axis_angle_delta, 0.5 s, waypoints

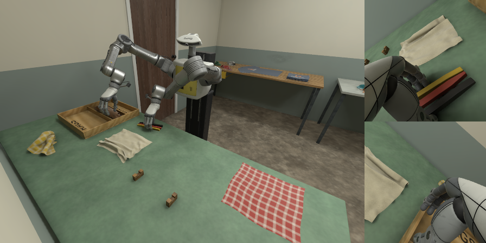R 717 -150 937, 5 1 -100, 98 18 5, 44, tips 14 20 134, 25 81 135, 6 82 136, -11 82 131. L 562 33 836, 1 1 -100, -94 -34 -1, 55, tips 13 -15 134, 25 -86 135, 7 -87 135, -11 -88 131. Base. Camera 1196 766 1410, -70 -52 -50, -61 79 3

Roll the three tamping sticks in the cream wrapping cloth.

right position: 0.0 0.0 0.0; gripper: 4.4; thumb: 0.0 0.0 0.0; index: 0.0 0.0 0.0; middle: 0.0 -0.1 0.0; ring: 0.0 -0.1 0.0
left position: 0.0 0.0 0.0; gripper: 4.0; thumb: 0.1 -0.6 0.0; index: 0.0 0.8 0.0; middle: 0.0 1.0 0.0; ring: 0.0 1.0 0.0
base: 0.0 0.0 0.0
